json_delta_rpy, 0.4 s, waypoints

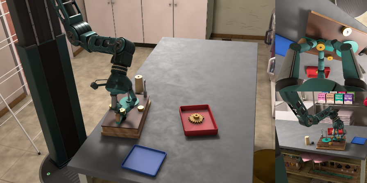R 520 -55 94, -1 0 -100, -33 94 0, 29, tips 0 -23 152, 20 11 152, -20 12 152. Base. Camera 1246 -664 747, -61 59 -52, 73 68 -7

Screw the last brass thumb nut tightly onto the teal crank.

{"arm": {"position": {"x": -0.3, "y": -1.2, "z": -0.7}, "rotation": {"roll": 0.0, "pitch": -0.3, "yaw": 43.8}, "grip": 0.22, "thumb": {"thumb_x": 0.0, "thumb_y": -1.4, "thumb_z": 0.0}, "index": {"index_x": 1.3, "index_y": 1.2, "index_z": 0.0}, "middle": {"middle_x": -1.4, "middle_y": 0.3, "middle_z": 0.9}}, "base": {"forward": 0.5, "left": 0.0, "turn_left": 0.0}}
